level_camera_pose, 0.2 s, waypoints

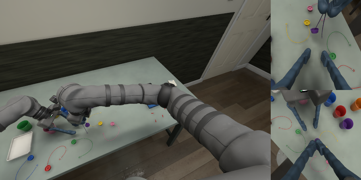R -264 513 286, -28 94 20, 12 -17 98, 0. L -341 608 291, 56 83 -2, -3 0 -100, 32. Camera 648, 0 72 69, 100 0 0
R434628322472594520512483598000 L415652323556583498497500400032

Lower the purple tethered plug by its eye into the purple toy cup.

hold
